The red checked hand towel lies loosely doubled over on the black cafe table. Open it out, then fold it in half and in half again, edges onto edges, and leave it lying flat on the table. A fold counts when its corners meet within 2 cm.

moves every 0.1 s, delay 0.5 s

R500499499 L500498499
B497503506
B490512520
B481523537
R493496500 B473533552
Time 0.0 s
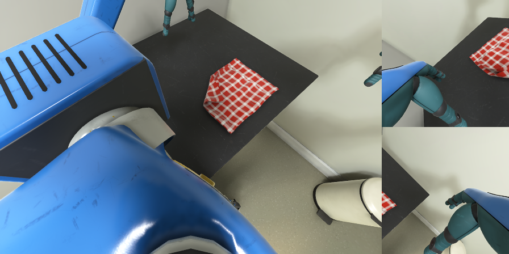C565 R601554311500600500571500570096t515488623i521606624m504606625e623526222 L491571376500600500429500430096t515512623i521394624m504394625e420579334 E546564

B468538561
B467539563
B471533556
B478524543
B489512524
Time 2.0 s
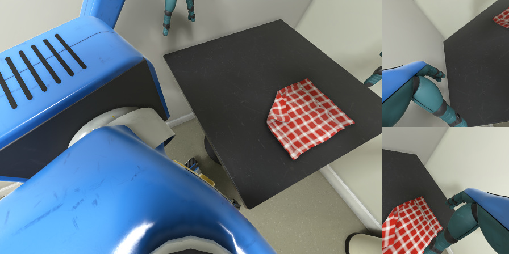C565 R601554311500600500571500570096t515488623i521606624m504606625e623526222 L491571377500600500429500430096t515512623i521394624m504394625e420579334 E546564

E378489
E371489
E382490
E410492
E446495
hold
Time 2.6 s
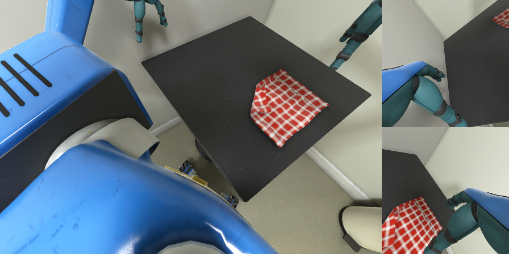C564 R582554330500600500555500584096t515488623i521606624m504606625e623526248 L461571371500600500445500416096t515512623i521394624m504394625e401579314 E534563

hold
hold
hold
hold
hold
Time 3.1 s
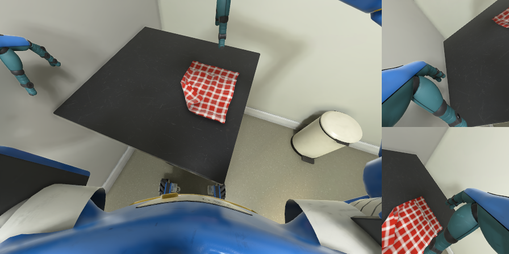C561 R519555356500600500502500600096t515488623i521606624m504606625e597527309 L394572327500600500498500400096t515512623i521394624m504394625e373580247 E502560

R503501501t500502500i500499500m500499500 L508500504500501500500t500498500i500501500m500501500e497492500
R505504503500501500500t500507502i500495501m500497500 L515501510500502500500t500493502i500505501m500503500e494486500
R508508505500502500500i500496501 L524503516500503500500t500492502i500506502m500505500e494483506
R510510507500502500500t500504501i500496501m500495500 L531504521500503500500t500496501i500504501m500505500
R512513509500502500500t500502501m500499500 L539506526501504500500t500497500i500503500m500500501
R514515510500503500500t500508501i500493501m500498500 L544507530501505500500t500492501i500507501m500501500
R515516511500503500500t500503500i500496500m500495500 L548508533501506500500t500498500i500498499m500505500
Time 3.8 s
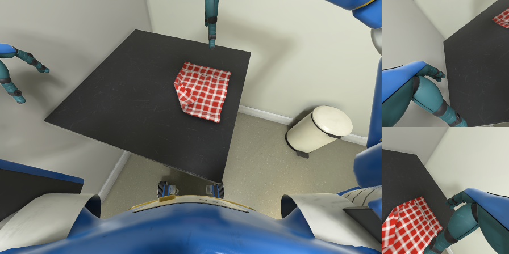C561 R515555357500600500499500600096t515488623i521605624m504606625e594527312 L392572324500600500501500400096t515512623i521395624m504394625e373579243 E500560

R515516511500503500500t500502499i500496500m500495500 L549508534500506500500t500497499i500501498m500510499
R515517511500503500500t500500499i500498499m500495500 L550508535501506500500i500499498m500505500e517502549
R515517512501504501500t500501499i500497499m500495500 L551508536501506499500t500498499i500502498m500505500
R515517512t500504500i500496500m500495500 L552508536501507499500t500496500i500499499m500505500
R515517512501503500500t500504500i500495500m500495500 L551508535501507500500t500494500i500502499
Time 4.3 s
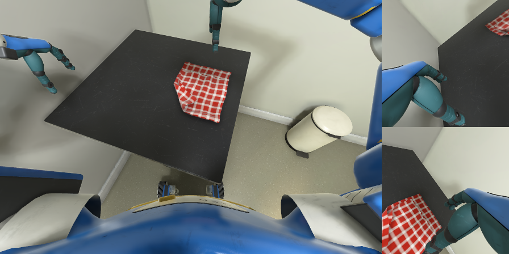C561 R519561361500600500502500600090t515496625i521599626m504602625e597531311 L407575335500600500495500400087t515503625i521405627m504397626e371573251 E500560

R515517511500503500500t500505500i500494500m500495500 L550508534501506500500t500494500i500504500m500505500
R515517511500504500500t500510500m500490500 L550509535501506500500t500494500i500509500m500505500
R515516511500503500500t500504500i500495500m500495500 L550509535500506499500t500495500i500505500m500505500
R515517512500503500500t500509500i500494500m500495500 L550508535500506500500t500495500i500509500m500505500
R515517512501503500500t500504500m500495500 L550508535501506500500t500495500i500504500m500505500
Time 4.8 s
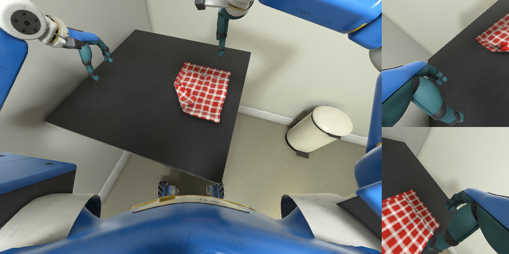C561 R526569367500600500508500600078t515500624i521593625m504594625e601535309 L430580352500600499484499401077t515499624i521407626m504407625e379573274 E500560

R515517511500504500500t500509500i500495500 L550508534501506500500t500495500i500505500m500505500
R515516511500504500500t500503500i500495500m500495500 L550509535501506499500t500496500i500505500m500505500
R514516512500503500500t500508500i500495500m500495500 L550508535501506500500t500496500m500505500
R514517511501503500500t500503500i500495500m500495500 L548509534501506500500t500496500i500505500m500505500
R513517511501503500500t500503500i500495500m500495500 L546509533501506500500t500491500i500505500m500505500
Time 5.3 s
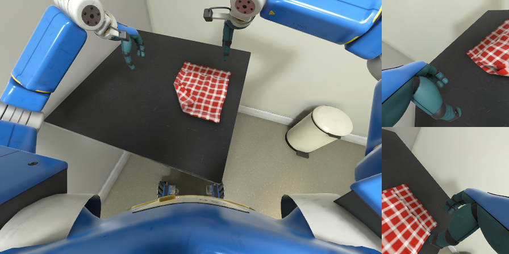C561 R532578373500600500513500599062t515508625i521585625m504586625e603539308 L454585370500600499474499403061t516491624i521415625m504415625e395574294 E500560

R512518509500503500500t500503500i500495500m500495500 L541511529501505499500t500496500i500505500m500505500
R510519508500502500500t500504500i500495500m500495500 L535513525501504499500t500497500i500506500m500505500
R507521506t500504500i500496500m500495500 L526517518501503499500t500497500m500505500
R505522504501501500500t500504500i500497500m500496500 L517520512501502500500
R502520501t500508498i500495499m500497499 L509519506501502500500t500496500
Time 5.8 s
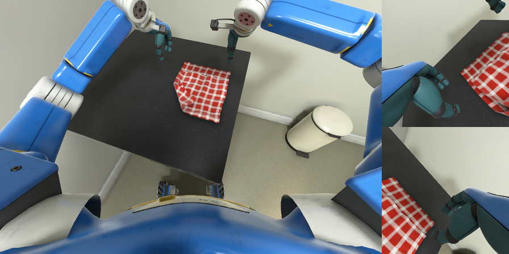C561 R539587379500600500518500598045t516518625i521577625m504578625e604543307 L477590387499600499465499406047t516485624i521423626m504422625e415573309 E500560

R500515500t500502500i500499500m500499500 L503515503t500494499i500505499m500502499
R499509499500500500500t500508498i500495499m500497499 L500508500t499498500i501500500m500501500
Rt500498500i500501500m500501500 L499503499
Rt500498500m500501500 Li500498500
Ri500503501m500501501 Lt500501500
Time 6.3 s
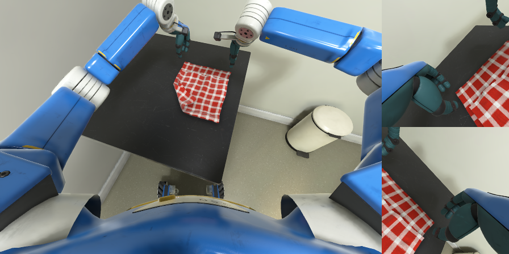C561 R543597383500600500522500598033t516522625i521570625m504571625e604547306 L492597398500600500459499409034t516478624i521430626m504430625e431571314 E500560

hold
hold
hold
R499497498 L499497498
hold
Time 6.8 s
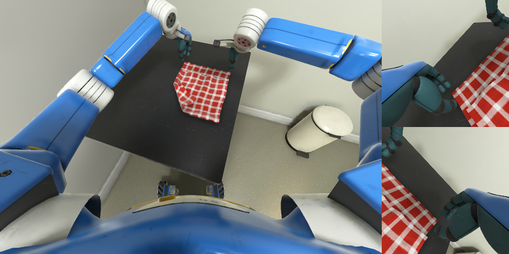C561 R544602383500600500522500598027t516526623i521568625m504569625e605550306 L493602399500600500458500409030t515475624i521431625m504431625e432573314 E500560

R499497499 L499497498
L499498499
R499498499
hold
R497505500 L501505499
R492519504 L505519500500499499500
R489530506 L508530501
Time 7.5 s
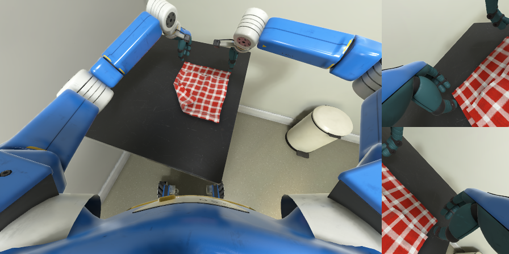C561 R543601383500600500522500598030t515524624i521569625m504569626e605550306 L493601399500600500458500409030t515476624i521431625m504431625e432573314 E500560

R490531507 L508531501
R494523504 L504523501500499500500
R496514501 L502514499
R499507499 L500507498
R499505498 Lm500499500
Rt500500501 L499505500
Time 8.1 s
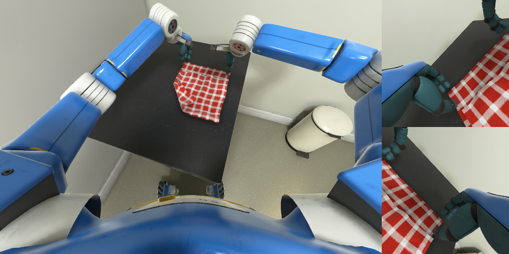C561 R541608384500600500522500598030t515524624i521569625m504569626e602553308 L495608399501600500459500409030t515476624i521431625m504431625e434575313 E500560

Rm500501500 Lt501501501
Rt500499501i501500500
Rt500501501i501498500m500498500 Lt501498501i500502501m500502501
R500504500t500503500i500497500m500498500 L499504500t501497500i500501500m500501500
R500503500t501507498i500495499m500497499 Lt501492498i500505499m500503499
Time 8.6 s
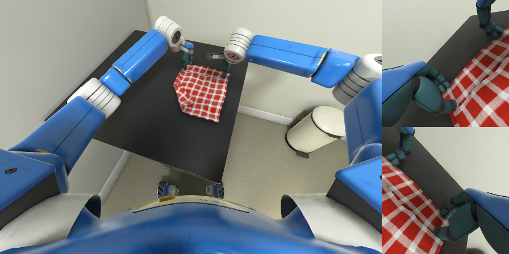C561 R540614386500600501522499598029t515525624i521569625m504569625e600556309 L496614400501600501459501409029t515475624i521431625m504431625e435578313 E500560

Rt501511497i499492498m500496499 L499504500t501488497i500508498m500504499
Rm500496499
hold
Rm500498500 Lm500502500
Rt500502500 Li500501500
Ri500499500 Lt500498500i500501500m500502500
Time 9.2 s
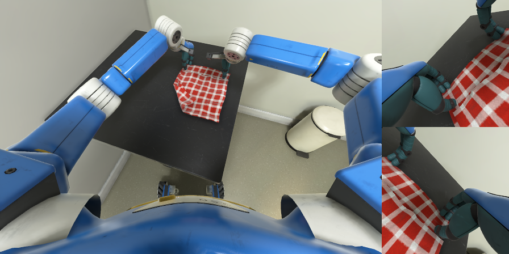C561 R539614386500600500522500598022t515529624i521566625m504567625e600556310 L497614400501600500459500409023t515471624i521434625m504433625e436578313 E500560

Rt500502500i500498500m500499500 Li500502500
hold
Rt500502500i500498500m500499500 Lt500498500m500501500
Rm500499501 Li500501500
Ri500498500m500498501 Li500501500m500501501
Rt500502500 Lt500499500m500501501
R500497498i500498500 L498498498t500499500i500501501
